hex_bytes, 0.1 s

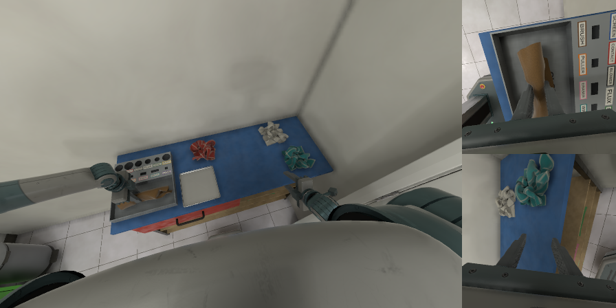R 273 737 309, -15 71 69, 15 71 -69, 61. L -451 787 240, 0 100 0, -27 0 96, 24. Base. Head -12 58. Camera 1611, 0 85 53, 100 0 0

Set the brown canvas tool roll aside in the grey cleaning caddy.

80080080080080080086F802806814800800800E22800800800800800
